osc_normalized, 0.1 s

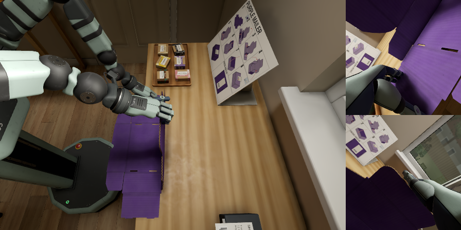R 566 -25 1024, 21 -3 -98, 97 -12 22, 0, tips 54 81 67, 20 67 88, 4 71 93, -11 66 89. L 500 183 794, 0 0 -100, -97 25 0, 81, tips 13 11 103, 18 -89 104, 3 -89 104, -11 -90 102. Base. Camera 599 -265 1476, 3 48 -88, 100 -7 0

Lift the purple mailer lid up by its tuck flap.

[-0.138, 0.010, -0.004, -0.007, 0.040, 0.017, 1.00, 0.000, 0.000, 0.000, 0.000, 0.000, 0.000, 0.000, 0.000, 0.000, 0.000, 0.000, 0.000, 0.000, 0.000, 0.000, 0.000, 0.000, 0.000, -1.00, 0.000, 0.000, 0.000, 0.000, 0.000, 0.000, 0.000, 0.000, 0.000, 0.000, 0.000, 0.000, 0.000, 0.000, 0.000]
